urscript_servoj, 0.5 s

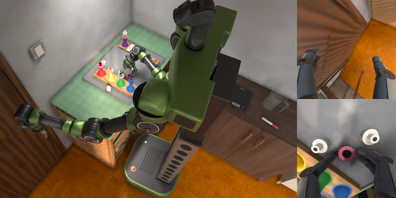R joints 31 -3 98 39 -84 105, 446 -357 30, 0 0 -100, -72 -70 0, 55, tips 0 -36 145, 12 35 147, -12 35 147. L joints 12 36 64 0 -111 0, 707 354 145, 47 10 -88, -86 -18 -48, 126, tips 0 75 145, 12 -74 147, -12 -74 147. Torso joints 718. Base. Camera 4 596 1325, 14 -53 -84, -92 -39 9
servoj([0.5369, -0.0482, 1.7028, 0.6772, -1.4664, 1.8256]) # right
rq_move(145) # right
set_thumb([0.000, -0.036, 0.145]) # right
set_index([0.012, 0.035, 0.147]) # right
set_middle([-0.012, 0.035, 0.147]) # right
servoj([0.2099, 0.6199, 1.1183, -0.0017, -1.9327, -0.0013]) # left
rq_move(0) # left
set_thumb([0.000, 0.075, 0.145]) # left
set_index([0.012, -0.074, 0.147]) # left
set_middle([-0.012, -0.074, 0.147]) # left
set_torso([0.718])
set_base([0.000, 0.000, 0.0000])

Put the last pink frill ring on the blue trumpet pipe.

servoj([0.5379, -0.0461, 1.6768, 0.6805, -1.4474, 1.8086]) # right
rq_move(180) # right
set_thumb([0.000, -0.027, 0.145]) # right
set_index([0.012, 0.026, 0.147]) # right
set_middle([-0.012, 0.025, 0.147]) # right
set_base([0.000, 0.000, -0.0001])
